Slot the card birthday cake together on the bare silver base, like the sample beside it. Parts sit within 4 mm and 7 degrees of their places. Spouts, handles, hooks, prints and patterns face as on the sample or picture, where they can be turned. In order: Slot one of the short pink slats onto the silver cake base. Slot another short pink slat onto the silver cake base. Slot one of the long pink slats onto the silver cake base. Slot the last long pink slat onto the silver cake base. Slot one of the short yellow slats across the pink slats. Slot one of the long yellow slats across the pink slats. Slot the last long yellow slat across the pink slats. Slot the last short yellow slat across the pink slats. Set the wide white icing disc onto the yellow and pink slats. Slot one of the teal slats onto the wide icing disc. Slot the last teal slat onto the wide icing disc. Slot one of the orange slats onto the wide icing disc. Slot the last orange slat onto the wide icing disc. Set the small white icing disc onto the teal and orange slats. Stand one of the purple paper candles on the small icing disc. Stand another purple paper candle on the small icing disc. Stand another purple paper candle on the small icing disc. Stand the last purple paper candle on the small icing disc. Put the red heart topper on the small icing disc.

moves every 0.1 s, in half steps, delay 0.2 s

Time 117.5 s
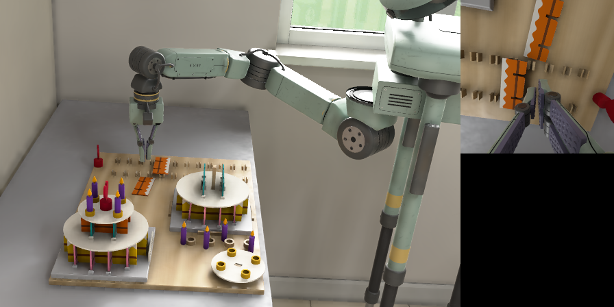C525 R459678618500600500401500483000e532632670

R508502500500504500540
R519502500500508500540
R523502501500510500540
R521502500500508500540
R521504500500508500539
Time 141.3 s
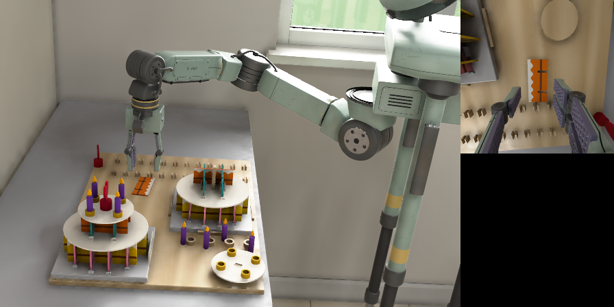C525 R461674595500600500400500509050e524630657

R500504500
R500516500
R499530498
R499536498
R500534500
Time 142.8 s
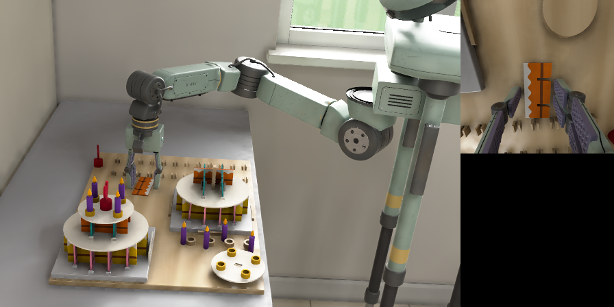C525 R461686595500600500400500510049e524636659

hold
R500500500500500500497
hold
hold
R500478500
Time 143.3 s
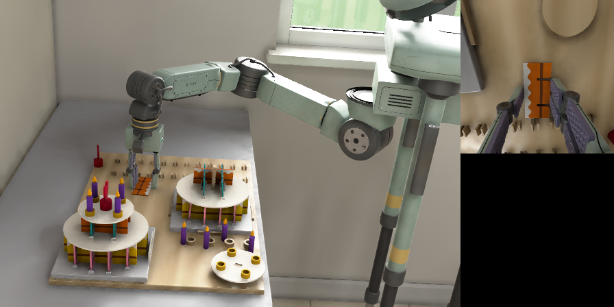C525 R461686595500600500400500510040e524636659

R501452497
R508424491
R513410481500502500500
R525410465500504500500
R535422451500506500500
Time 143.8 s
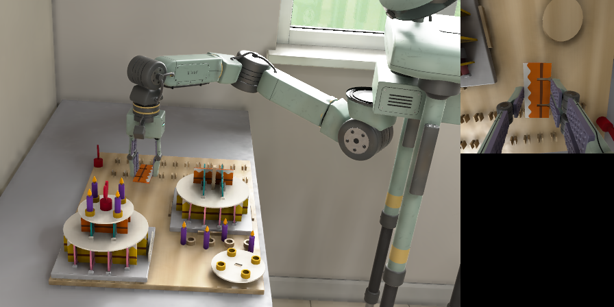C525 R463672593500600500401500510040e524629657

R545440436500508500500
R554456424499508498500
R559476421499508498500
R558490419500508500500
R560496416500508500500
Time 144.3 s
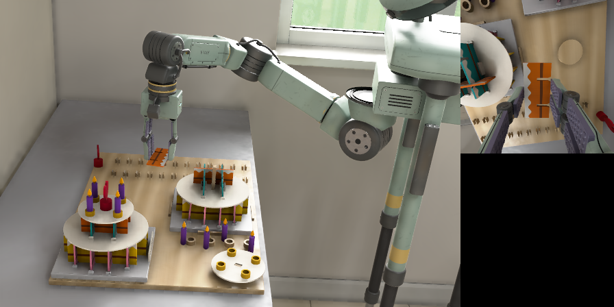C525 R476657575500600500401500517040e523619648

R561500414499510498500
R560500416499510498500
R560500418500508500500
R562500416500508500500
R560502416500510500500
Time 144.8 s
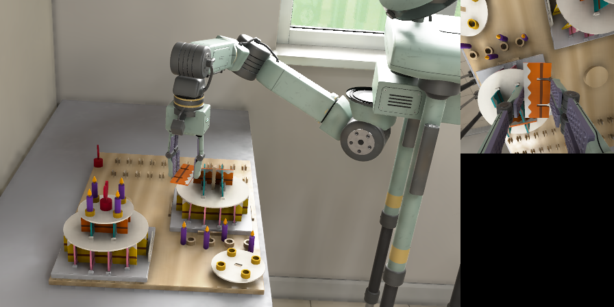C525 R492657552500600501403500525040e521615636

R558502417498510501500
R558502419498508501500e484516434
R560504418499508498500e482524428
R560512416499508498500
R555520422500508500500
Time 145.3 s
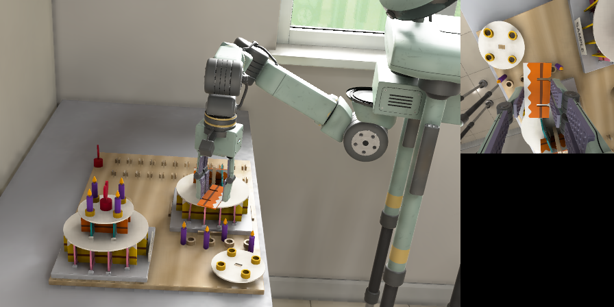C525 R508657530500600501406500533040e518615617

R550526432498508501500
R541536443498506501500
R531542457498504501500
R520550471
R515556481499502498500
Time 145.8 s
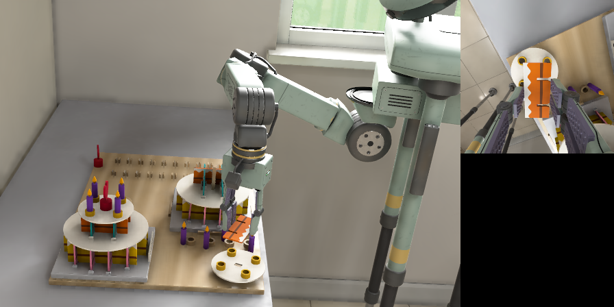C525 R521665513500600501408499539040e518616602

R507550489
R503536495
R502518499498500501500
R500506500
hold
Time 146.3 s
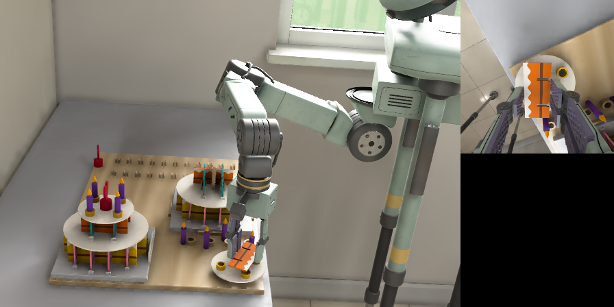C525 R523676510500600500408500540040e516621600

hold
R500504500
R500510500
R498514501
R498512501500502500507
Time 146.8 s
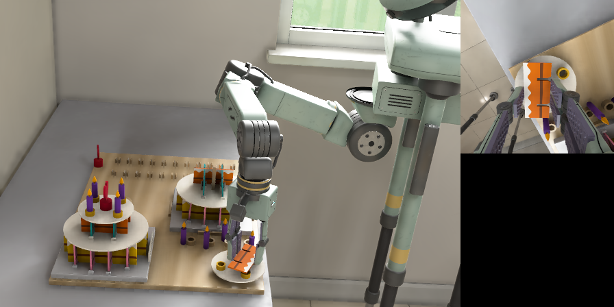C525 R523678510500600500408500540040e516621600

R500508500
hold
hold
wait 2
R505496496507500515500
R513494494513500529494e517478459
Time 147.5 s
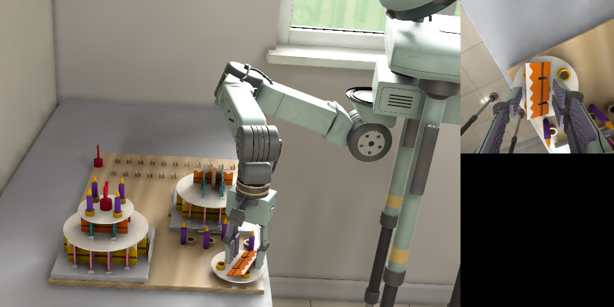C525 R523679510500600500409500541047e516622600

R518492492515500535500
R517494495515500535482
R513494496517500534500e524480449
R511494495516500533480e519500446
R511496495515500533500e521496447
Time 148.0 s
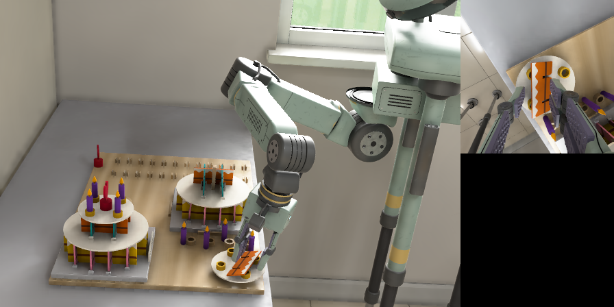C525 R526678509477597510412475540034e520616591

R508494498514500531500
R506494498508500520500
hold
hold
hold
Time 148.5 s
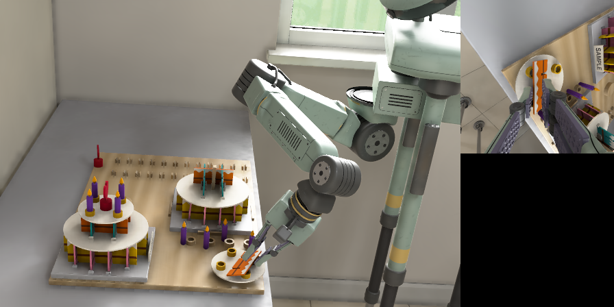C525 R528677508451585522423447535014e526614578

R500502500
R498504501
R496506501
R494508502
R494508502
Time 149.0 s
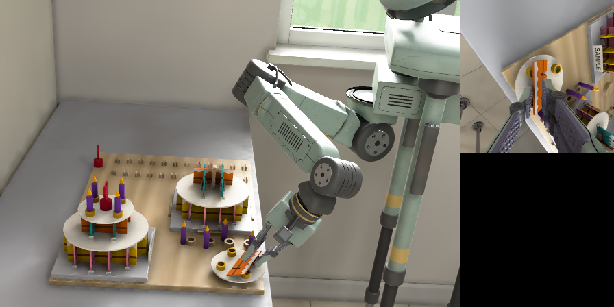C525 R528677508452585522423447535014e526614578

R497506503
R497506503
hold
hold
hold
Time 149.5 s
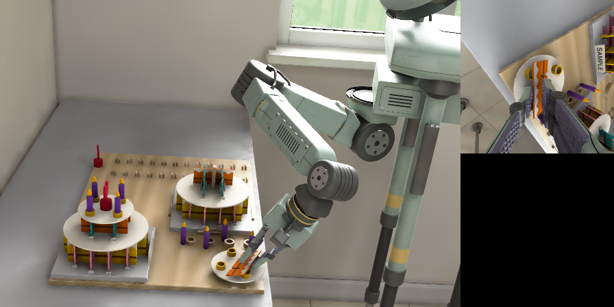C525 R527679508452585522423447535014e525615579

R496494501499500498500
R490490503498500494500
R487488506495500491500
R489490505495500489495
R491494505493500485500
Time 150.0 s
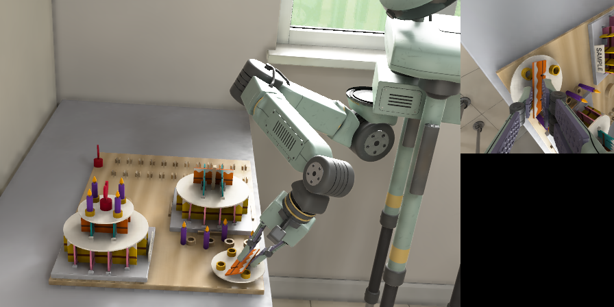C525 R525677509455587520421451536014e524614582

R492496502493500483500
R489496504492500482500
R489496505492500480500
R487494506491500478500
R485494507489500478500
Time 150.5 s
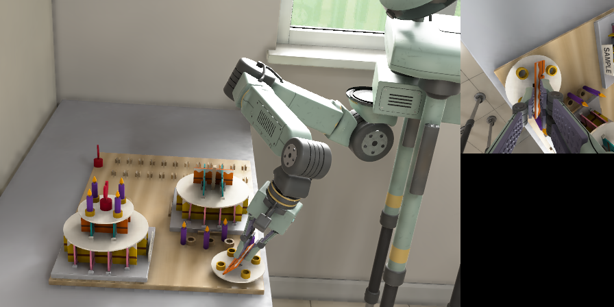C525 R523676510469594514414466539008e520617589

R485496507488500476500
R485498507488500474500
R485498507487500473500
R485500507487500473500
R491500505492500482500
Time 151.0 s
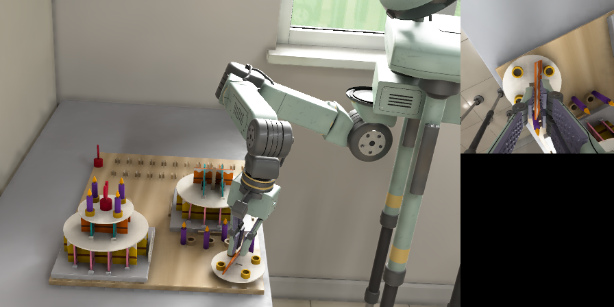C525 R519675512492600503409492541008e515623599

hold
hold
hold
hold
R494500500
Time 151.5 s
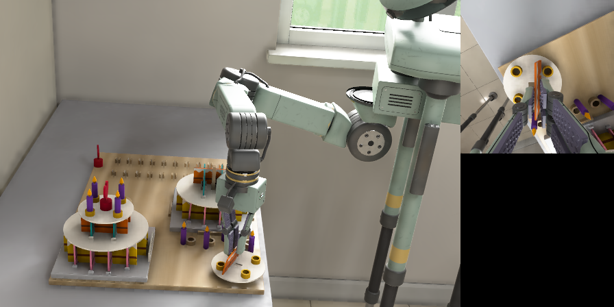C525 R518675512500600500409500541008e514626602

R489500497
R489500493
R492498488
R493498485
R494498487
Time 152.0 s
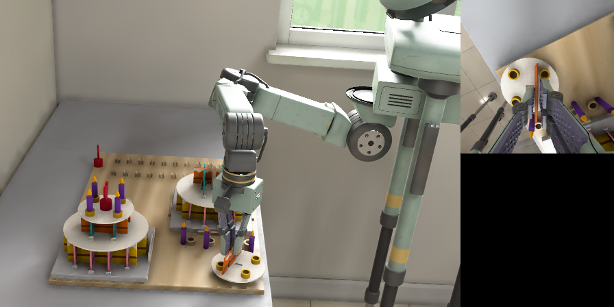C525 R516675511500600500409500541008e514626601

R496500493
hold
hold
R500500500500500500492
hold
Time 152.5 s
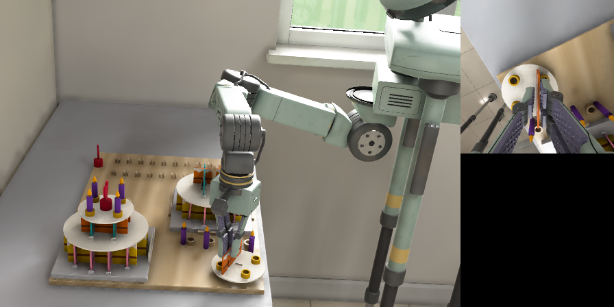C525 R515674509500600500409500541008e514626599

hold
hold
hold
hold
hold
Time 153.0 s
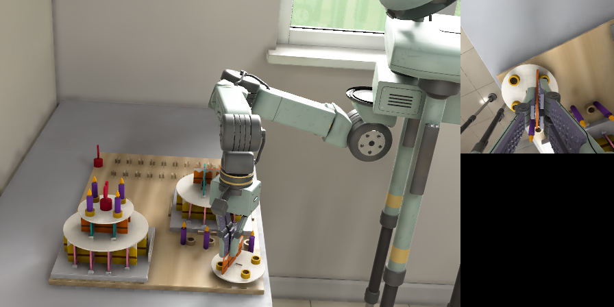C525 R515674509500600500409500541002e514626599

hold
R500476500
R501450502500498500500
R500432513501486502500
R498430526502474499500
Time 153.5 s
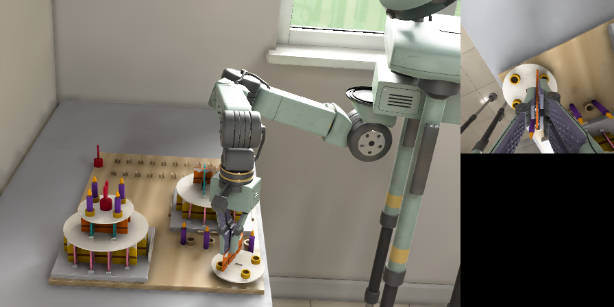C525 R515669509500600500409500541002e515624599

R496440533502466499500
R496456535500464500500
R496470535500462500500
R496476535500462500500
R496482535502464499500
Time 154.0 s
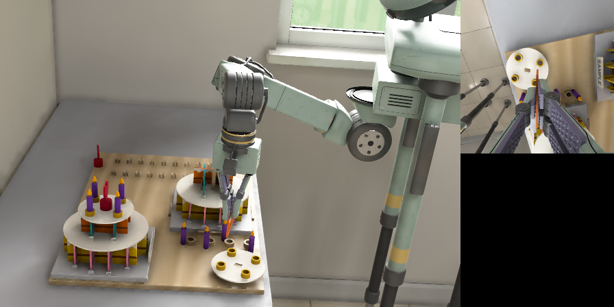C525 R514655518500600500401500511002e516619605

R496484535502462499500
R496486535502462499500
R496490535500462500500
R496490535500462500500
R494492535502464499500e505492536
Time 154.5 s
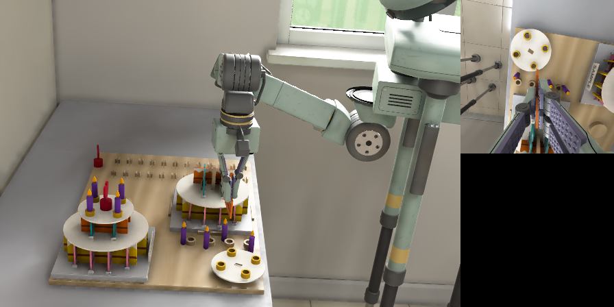C525 R513651527500600500403500476002e515620612

R496494535502464499500e506488534
R496494535500462500500
R496494535500462500500
R496494535502462499500e504498532
R496494535502462499500e511484536
